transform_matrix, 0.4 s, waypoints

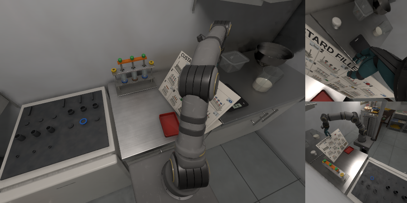R 434 -302 254, -3 40 -91, 6 -91 -41, 35, tips 12 15 105, 20 63 106, 6 63 105. Base. Head -19 52. Camera 11 133 691, 59 -21 -78, -33 -94 0
matrix: 0.998 0.057 -0.025 0.434 0.063 -0.912 0.404 -0.302 0.000 -0.405 -0.914 0.254; gripper: 0.035; thumb: 0.012 0.015 0.105; index: 0.020 0.063 0.106; middle: 0.006 0.063 0.105
base: 0.000 0.000 0.000
head: -0.338 0.899

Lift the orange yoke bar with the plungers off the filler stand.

matrix: 0.997 0.066 -0.028 0.435 0.072 -0.912 0.404 -0.309 0.001 -0.405 -0.914 0.271; gripper: 0.037; index: 0.020 0.064 0.106; middle: 0.006 0.064 0.105
